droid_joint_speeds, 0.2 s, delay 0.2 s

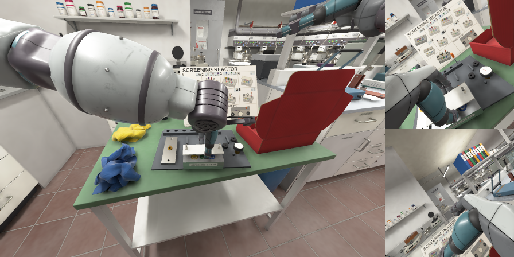R joints 80 60 8 134 -132 81 -77, 650 -363 452, 78 57 -26, 62 -75 24, 119, tips 21 -14 152, 30 130 154, 6 130 155. L joints 150 18 -105 121 66 -75 100, 626 -137 78, 2 0 -100, -99 15 -2, 51, tips 22 -22 153, 33 -93 155, 9 -93 154. Torso joints 285. Camera 264 -17 405, 83 -16 -54, -19 -98 0

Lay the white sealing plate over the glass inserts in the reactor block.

[0.00, 0.00, 0.00, 0.00, 0.00, 0.00, 0.00, 0.00, 0.000, 0.000, 0.000, 0.000, 0.000, 0.000, 0.000, 0.000, 0.000, 0.00, 0.00, 0.00, 0.00, 0.00, 0.00, 0.00, 0.53, 0.001, 0.014, -0.002, -0.001, -0.013, 0.000, 0.001, -0.014, 0.001, 0.000]
